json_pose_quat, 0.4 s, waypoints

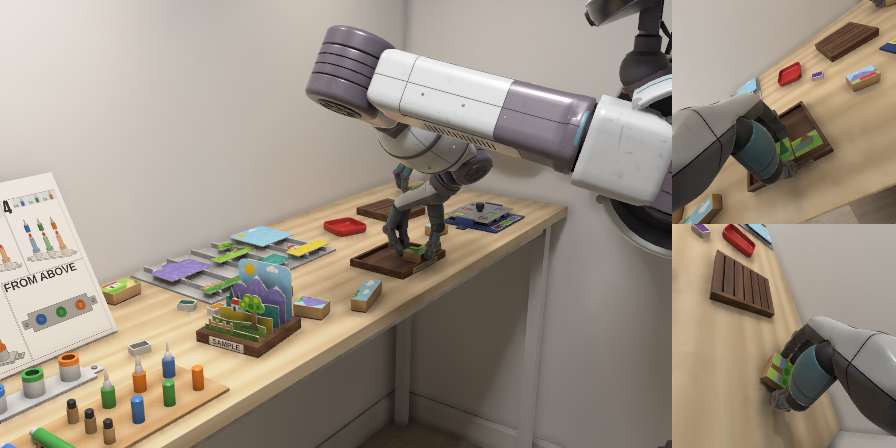R 706 -808 26, 11 -16 -98, 83 56 0, 66, tips 21 15 153, 30 101 154, 6 101 154. L 563 -263 35, 2 -1 -100, -97 26 -2, 40, tips 22 -26 153, 30 -86 155, 6 -87 154. Base. Camera 150 1229 571, 36 -89 -30, -93 -37 0
{"right": {"position": [0.706, -0.808, 0.026], "rotation": [0.087, 0.466, 0.879, -0.045], "gripper": 0.066, "thumb": [0.021, 0.015, 0.153], "index": [0.030, 0.101, 0.154], "middle": [0.006, 0.101, 0.154]}, "left": {"position": [0.563, -0.263, 0.035], "rotation": [0.004, -0.608, 0.794, -0.008], "gripper": 0.040, "thumb": [0.022, -0.026, 0.153], "index": [0.030, -0.086, 0.155], "middle": [0.006, -0.087, 0.154]}, "base": [0.000, 0.000, 0.000]}

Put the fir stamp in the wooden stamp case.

{"right": {"position": [0.706, -0.808, 0.028], "rotation": [0.088, 0.467, 0.879, -0.045], "gripper": 0.065, "thumb": [0.021, 0.016, 0.153], "index": [0.030, 0.100, 0.154], "middle": [0.006, 0.100, 0.154]}, "left": {"gripper": 0.025, "thumb": [0.023, -0.036, 0.152], "index": [0.030, -0.078, 0.153], "middle": [0.006, -0.083, 0.153]}}
